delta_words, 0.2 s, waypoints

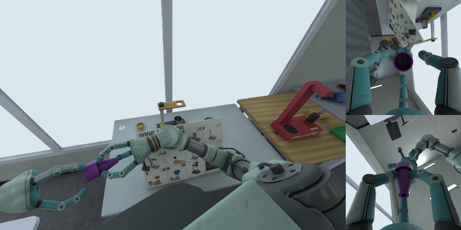R -216 408 195, -87 0 -49, 30 -79 -53, 31, tips 0 -23 146, 21 13 146, -19 11 146. L -275 405 162, 79 37 49, -61 35 71, 76, tips 0 45 146, 40 -23 147, -40 -23 147. Base. Head -29 44. Camera 689, 0 69 72, 100 0 0

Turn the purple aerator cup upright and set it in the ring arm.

R right 0 close 15t500515494i482489491m519490490 L right 19 away 9 tipaway 0 close 9t500495500i495502500m504503500 B500500500 E501500
